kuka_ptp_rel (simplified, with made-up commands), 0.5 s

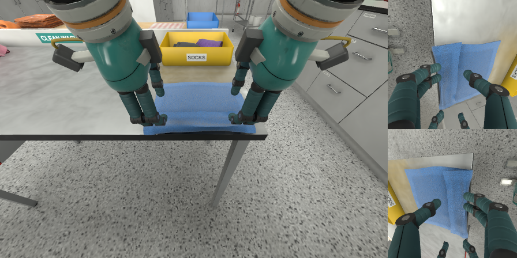R joints 112 46 -119 126 55 -49 -63, 406 -87 874, 37 10 -92, -93 0 -37, 42, tips 0 -31 146, 12 29 147, -12 29 147. L joints 100 47 -105 125 56 -60 -70, 404 71 873, 36 -10 -93, 93 0 36, 42, tips 0 30 145, 12 -29 146, -12 -29 146. Torso joints 483. Base. Head 0 48. Camera 187 0 1037, 67 0 -74, 0 -100 0

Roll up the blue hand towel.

R: PTP_REL {A1 1.67, A2 -2.33, A3 -2.12, A4 -15.75, A5 21.31, A6 9.10, A7 -22.38}
L: PTP_REL {A1 0.56, A2 -1.48, A3 1.05, A4 -15.78, A5 15.95, A6 6.06, A7 -18.49}
